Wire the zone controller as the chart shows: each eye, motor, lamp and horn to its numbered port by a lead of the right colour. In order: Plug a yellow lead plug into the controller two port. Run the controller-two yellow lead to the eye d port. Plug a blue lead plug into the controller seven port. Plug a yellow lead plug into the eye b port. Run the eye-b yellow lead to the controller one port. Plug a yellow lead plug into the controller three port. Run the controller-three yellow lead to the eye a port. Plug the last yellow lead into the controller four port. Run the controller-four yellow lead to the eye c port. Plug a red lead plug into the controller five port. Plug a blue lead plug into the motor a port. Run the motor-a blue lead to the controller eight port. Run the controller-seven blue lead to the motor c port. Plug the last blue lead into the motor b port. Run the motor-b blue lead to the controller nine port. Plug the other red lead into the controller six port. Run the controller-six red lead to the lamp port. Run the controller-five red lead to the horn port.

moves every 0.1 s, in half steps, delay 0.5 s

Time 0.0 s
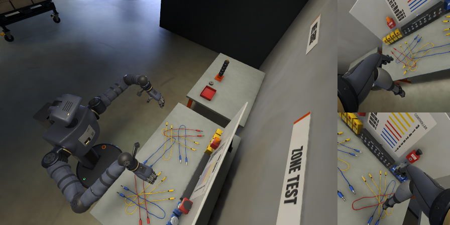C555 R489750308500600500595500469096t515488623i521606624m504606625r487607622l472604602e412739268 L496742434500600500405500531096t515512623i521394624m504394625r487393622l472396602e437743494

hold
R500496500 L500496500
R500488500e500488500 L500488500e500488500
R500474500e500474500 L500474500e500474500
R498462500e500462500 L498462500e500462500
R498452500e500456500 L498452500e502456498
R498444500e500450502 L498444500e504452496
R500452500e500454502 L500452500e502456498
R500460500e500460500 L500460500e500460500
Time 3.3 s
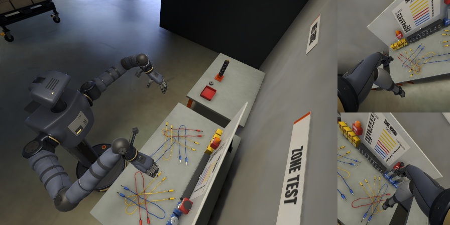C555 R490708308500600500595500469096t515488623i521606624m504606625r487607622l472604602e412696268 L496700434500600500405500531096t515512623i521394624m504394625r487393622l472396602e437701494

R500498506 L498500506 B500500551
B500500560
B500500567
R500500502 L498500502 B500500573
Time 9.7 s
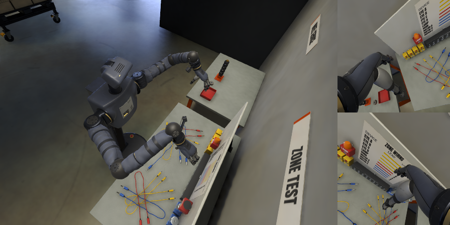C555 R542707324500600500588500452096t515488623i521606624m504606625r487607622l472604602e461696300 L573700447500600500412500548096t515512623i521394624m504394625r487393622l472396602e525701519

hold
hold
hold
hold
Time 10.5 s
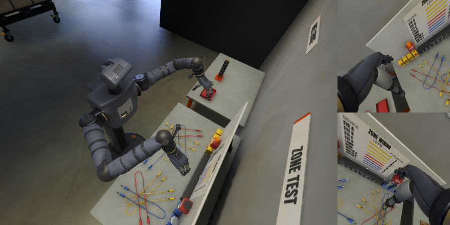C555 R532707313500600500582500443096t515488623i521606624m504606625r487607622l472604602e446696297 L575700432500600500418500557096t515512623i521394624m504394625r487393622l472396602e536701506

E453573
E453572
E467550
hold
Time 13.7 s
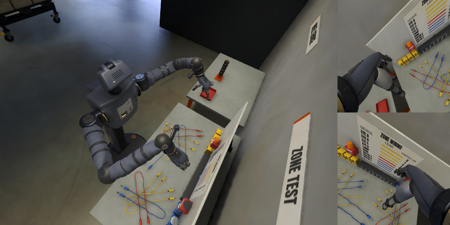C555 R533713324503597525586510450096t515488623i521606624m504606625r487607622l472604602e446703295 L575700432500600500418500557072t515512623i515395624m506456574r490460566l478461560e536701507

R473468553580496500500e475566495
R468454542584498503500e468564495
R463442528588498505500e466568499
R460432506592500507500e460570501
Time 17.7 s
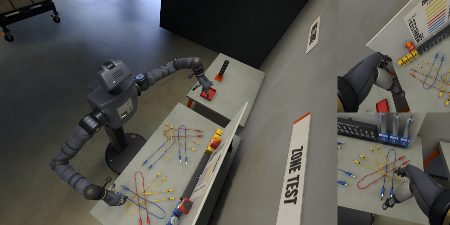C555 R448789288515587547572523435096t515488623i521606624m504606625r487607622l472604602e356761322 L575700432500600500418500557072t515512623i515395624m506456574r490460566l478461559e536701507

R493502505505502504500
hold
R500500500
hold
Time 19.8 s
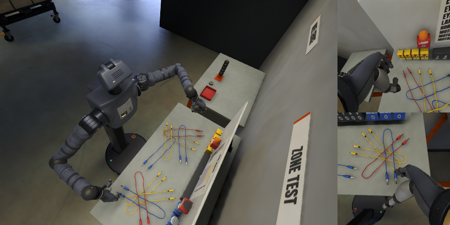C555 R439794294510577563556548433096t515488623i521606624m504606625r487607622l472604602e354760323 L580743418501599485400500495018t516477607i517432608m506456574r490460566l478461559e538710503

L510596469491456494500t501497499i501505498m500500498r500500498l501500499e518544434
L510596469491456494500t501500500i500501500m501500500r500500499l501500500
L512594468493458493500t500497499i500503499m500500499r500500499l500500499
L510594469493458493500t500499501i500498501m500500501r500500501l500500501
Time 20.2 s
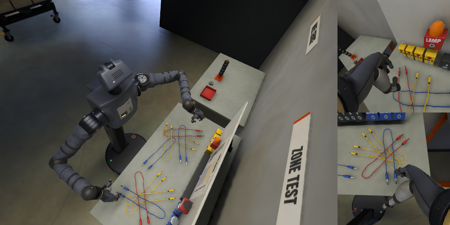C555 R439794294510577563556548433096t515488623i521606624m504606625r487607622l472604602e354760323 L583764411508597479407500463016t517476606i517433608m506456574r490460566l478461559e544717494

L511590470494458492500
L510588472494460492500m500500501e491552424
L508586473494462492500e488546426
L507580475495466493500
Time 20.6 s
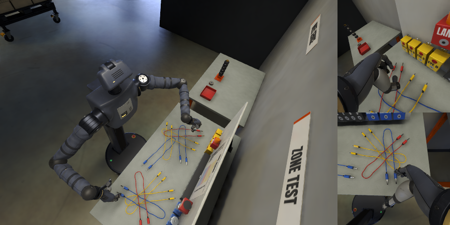C555 R439793294510577563556548433096t515488623i521606624m504606625r487607622l472604602e354760323 L585784404519595477424500435012t518473606i518435607m506456573r490460565l479461559e547727480

L506566481498474494500
L505550487499482496500
L503532493
L502516499499498498500
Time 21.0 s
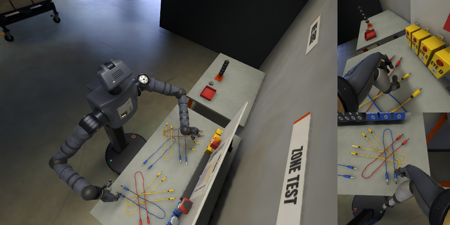C555 R439793294510577563556548433096t515488623i521606624m504606625r487607622l472604602e354760323 L588804398531593481447500415012t517472607i518434608m506456574r490460566l479461560e546740464

hold
hold
L500500500
hold
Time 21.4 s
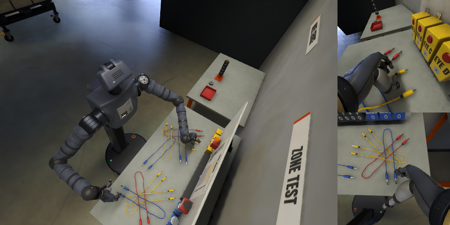C555 R439794294510577563556548433096t515488623i521606624m504606625r487607622l472604602e354760323 L590817394538592486463501407012t517472607i518434608m506457574r490460566l479461560e543748451

hold
L504506502
L512514504
L519524506498502501500
L523530509498504501500
L517532508
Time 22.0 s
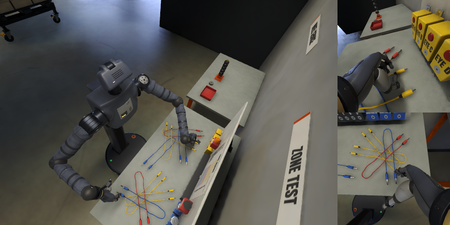C555 R439794294510577563556548433096t515488623i521606624m504606625r487607622l472604602e354760323 L590818394538591485463501407012t517472607i518434608m506457574r490460566l479461560e542749450

L509528503500502500500
L503522501
L501514502
hold
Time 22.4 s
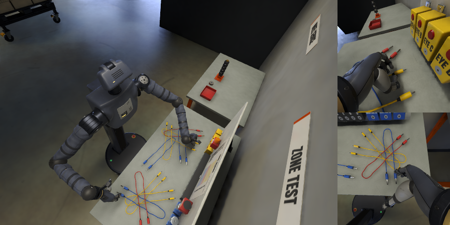C555 R439794294510577563556548433096t515488623i521606624m504606625r487607622l472604602e354760323 L593822395537591484462500408012t517472607i518434608m506457574r490460566l479461560e541750449

L500502500
hold
hold
L500504500
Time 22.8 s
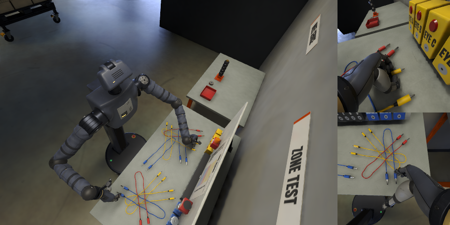C555 R439794294510577563556548433096t515488623i521606624m504606625r487607622l472604602e354760323 L595828396537592484460500408012t517472607i518434608m506456574r490460566l479461560e540753448

L500506500
L500506500t500501500
hold
hold
Lt500496500i500505500
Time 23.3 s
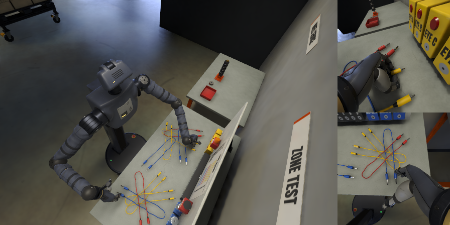C555 R439794294510577563556548433096t515488623i521606624m504606625r487607622l472604602e354760323 L595828396537591484461500408012t517472607i518434608m506457574r490460566l479461560e540753448

hold
hold
Lt499497500i500505500
hold
Li500504501
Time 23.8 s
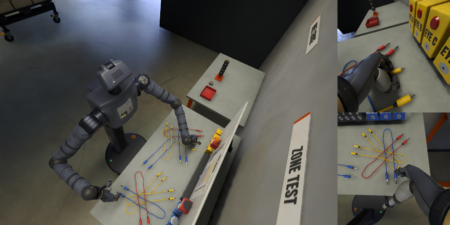C555 R439793294510577563556548433096t515488623i521606624m504606625r487607622l472604602e354760323 L595829396537591484461500408012t518472606i518434607m506457574r490460566l479461560e539753447

Lt500497501i501504501
Lt500501500i500501500
Lt501497498i501504498m500500499r500500499l500500499
Lt500493496i501507495m500500497r500500497l500500497
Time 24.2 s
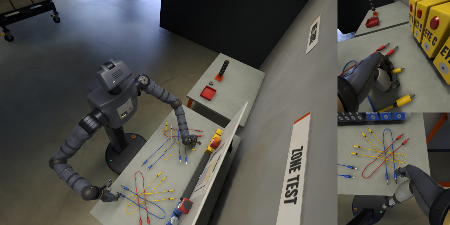C555 R439794294510577563556548433096t515488623i521606624m504606625r487607622l472604602e354760323 L595829396537591484461500408005t518468606i518440607m506457574r490460566l479461560e539753447

Lt501489495i502509494l501500497
Lm500500497r500500497
Lt501490496i502510496m500500497r500500497l501499498
Lm500500497l501500498
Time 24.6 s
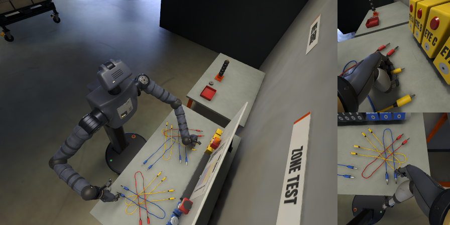C555 R439793294510577563556548433096t515488623i521606624m504606625r487607622l472604602e354760323 L595829396537591484461500408003t518467606i519442608m506457574r490460566l479461560e539753447

Lm500500497r500500497l500500498
Li500510494m500500497r500500497l500500498
hold
L500500500m500500497r500499497l500499498
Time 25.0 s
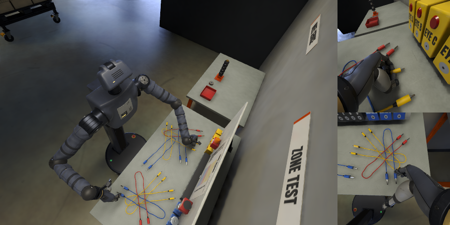C555 R439794294510577563556548433096t515488623i521606624m504606625r487607622l472604602e354760323 L595829396537591484461500408001t518465605i520443607m506456570r490460563l479461557e539753447

L498494501
L498478501500502500500e510484510
L498458501499504498500t500493497i501507497m500499498r499499499l500499498e517476518
L497438502498506497500t501496498i501504498r499499499e520470532
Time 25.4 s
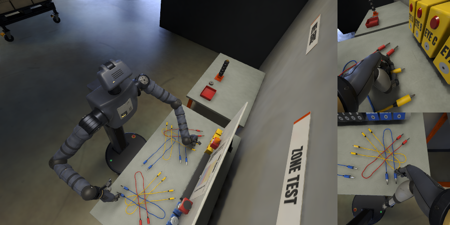C555 R439793294510577563556548433096t515488623i521606624m504606625r487607622l472604602e354760323 L595829396537591484461500408000t518465606i519444607m506456566r490460559l479460554e539753447

L491422501498512497500m500499499e521466544
L487408502498518494500t501496498r500499499e520460554
L482400502496522491500t500494497i501507496e520456557
L481396504494524492500t500493497i501508496e518452561
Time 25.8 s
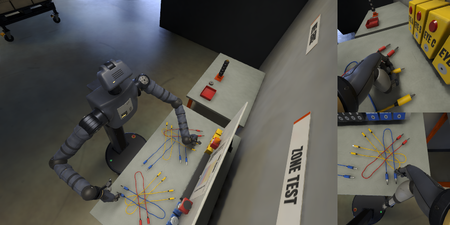C555 R439793294510577563556548433096t515488623i521606624m504606625r487607622l472604602e354760323 L595826396537591483460500408000t518465606i519444607m506456564r490459557l479459552e540752448

L481394504494524492500t501492496i502509495r500499500e512454560
L481392504494526492500t501491496e509452555
L480392502493526493500t501490495i502510494e506452554
L480394502493526493500e502454552
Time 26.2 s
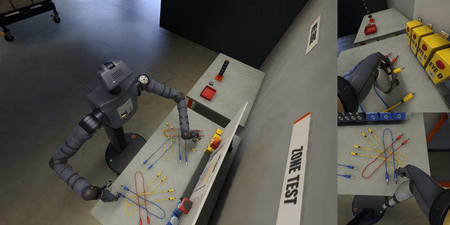C555 R439794294510577563556548433096t515488623i521606624m504606625r487607622l472604602e354760323 L592808396539590478451500413001t518466606i519443608m506455563r490458556l478458551e545745457

L481392501492526491500t501489495i501511494e499454552
L482388502490526492500e496452554
L482384502490528492500e491456554
L482378502489530491500e487456552
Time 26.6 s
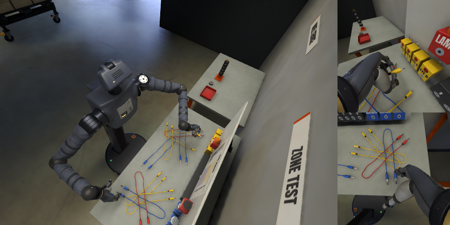C555 R439793294510577563556548433096t515488623i521606624m504606625r487607622l472604602e354760323 L588785396539586467435500424001t518465606i520443607m506455563r490457556l478458551e548735470

L482378502486530490500e484458555
L482376502484530491500e481460554
L482376502485530493500e480462545
L482376502485530493500e481466542
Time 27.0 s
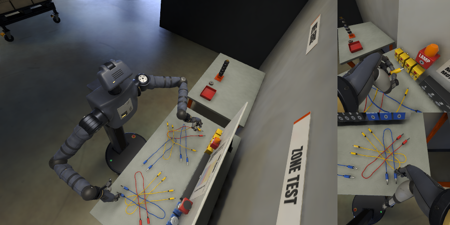C555 R439794294510577563556548433096t515488623i521606624m504606625r487607622l472604602e354760323 L584762396536581454422499438001t518465606i519444607m506455563r490457556l478458551e547725481

L482376502484530494500e478470539
L482376502483530497500e481470532
L482374502483530497500
L482374502483530497500
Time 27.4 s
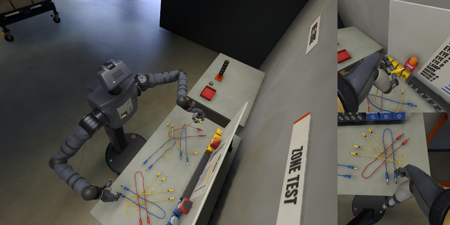C555 R439794294510577563556548433096t515488623i521606624m504606625r487607622l472604602e354760323 L580735396530573439410500456001t517465606i519444607m506455563r490457556l478458551e544716492

L482376502483530497500
L484376501482530498500
L484378501483530500500
L484380501484528501500
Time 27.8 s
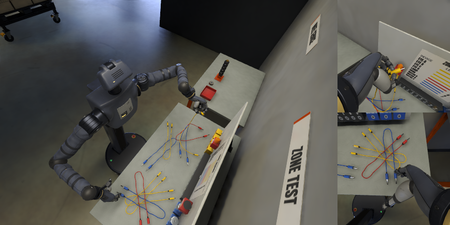C555 R439793294510577563556548433096t515488623i521606624m504606625r487607622l472604602e354760323 L575708396517564426403499477001t517465606i519444607m506455563r490457556l478458551e540709500

L484386501484528501500e509470477
L483394500484526501500
L484398501486524500500t502488494
L486402500487524502500
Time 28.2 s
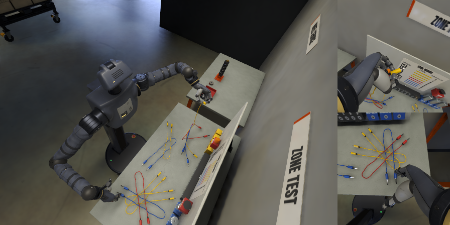C555 R439793294510577563556548433096t515488623i521606624m504606625r487607622l472604602e354760323 L571681396501554416400500499001t517465606i519444607m506455563r490457556l478458551e539704502

L487404502488522504500
L488406501488522504500
L486406500488522504500
L486406500489522505500e500450454
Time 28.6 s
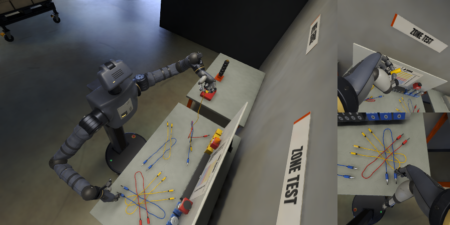C555 R439794294510577563556548433096t515488623i521606624m504606625r487607622l472604602e354760323 L567657396483545412402500519001t517465606i519444607m506455563r490457556l478458551e541698496

L486406500487522506500
L486406500487522506500
L486406500489522505500
L487412499489520505500
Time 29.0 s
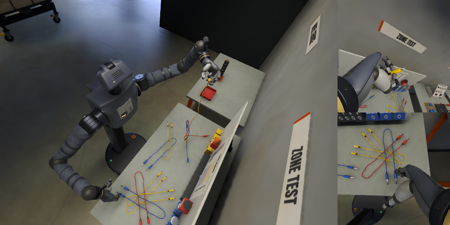C555 R439794294510577563556548433096t515488623i521606624m504606625r487607622l472604602e354760323 L563636397467536413407500536001t517465606i519444608m506455563r490457556l478458551e544691487

L487422499490518507500
L491438501492514506500t503490495i502509495
L494456502495510503500t502494497i501506497
L498476501t502495498i501505498
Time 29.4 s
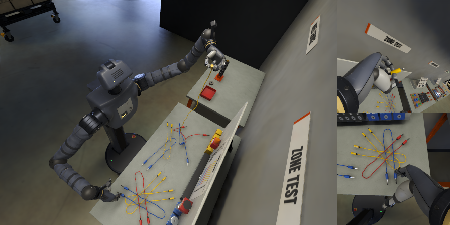C555 R439793294510577563556548433096t515488623i521606624m504606625r487607622l472604602e354760323 L560616397451527417414500551001t518465606i519444608m506455563r490457556l478458551e543679476

Lt501495498
L500500500498500501500
hold
L501500502
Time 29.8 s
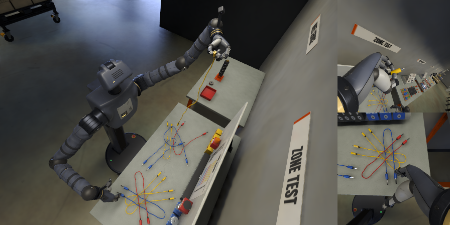C555 R439794294510577563556548433096t515488623i521606624m504606625r487607622l472604602e354760323 L557600397440520423421500561001t518465606i519444608m506455563r490457556l478458551e538666465

hold
hold
hold
hold
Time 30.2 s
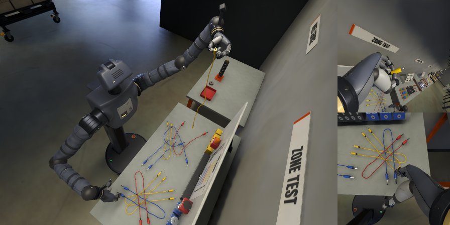C555 R439794294510577563556548433096t515488623i521606624m504606625r487607622l472604602e354760323 L556598397439519423422500562002t519466606i519443608m506455563r490457556l478458551e536663463

hold
hold
hold
hold
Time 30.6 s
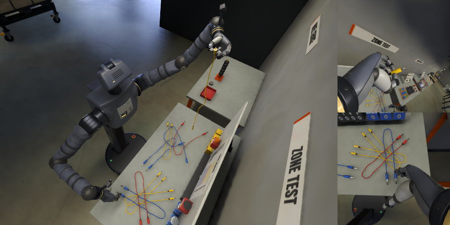C555 R439794294510577563556548433096t515488623i521606624m504606625r487607622l472604602e354760323 L557598397439519423422500562002t519466606i519443608m506455563r490457556l478458551e536663463

hold
hold
hold
hold
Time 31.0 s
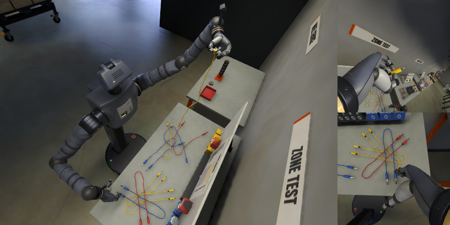C555 R439794294510577563556548433096t515488623i521606624m504606625r487607622l472604602e354760323 L557598397439519423422500562002t519466606i519443608m506455563r490457556l478458551e536663463

hold
hold
hold
hold
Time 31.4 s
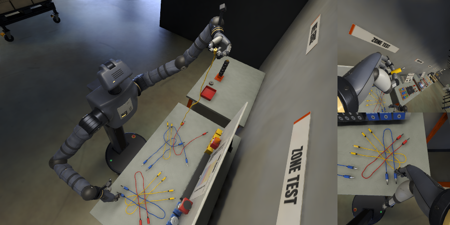C555 R439794294510577563556548433096t515488623i521606624m504606625r487607622l472604602e354760323 L557598397439519423422500562002t519466606i519443608m506455563r490457556l478458551e536663463

hold
hold
hold
hold
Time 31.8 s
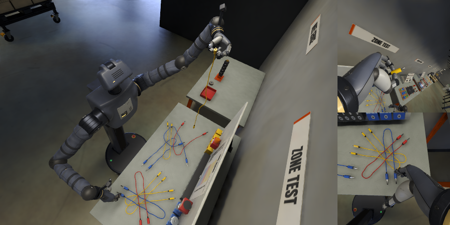C555 R439794294510577563556548433096t515488623i521606624m504606625r487607622l472604602e354760323 L557598397439519423422500562002t519466606i519443608m506455563r490457556l478458551e536663463

hold
hold
hold
L503504505502498499500
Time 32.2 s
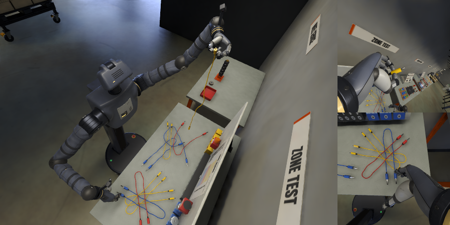C555 R439794294510577563556548433096t515488623i521606624m504606625r487607622l472604602e354760323 L557598397439519423422500562002t519466606i519443608m506455563r490457556l478458551e536663463

L510512510502496499500
L518522519503492498500
L526530528503490498500
L534538535505488497500
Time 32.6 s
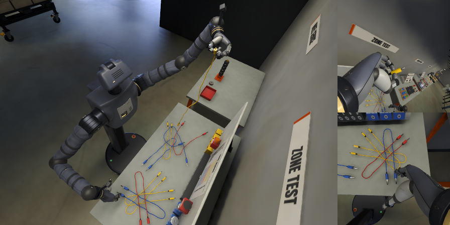C555 R439794294510577563556548433096t515488623i521606624m504606625r487607622l472604602e354760323 L557598397439519423422500562002t519466606i519443608m506455563r490457556l478458551e536663463

L540544540505486497500e512534545
L540546540505484497500
L538544542505484497500
L537544540507486495500
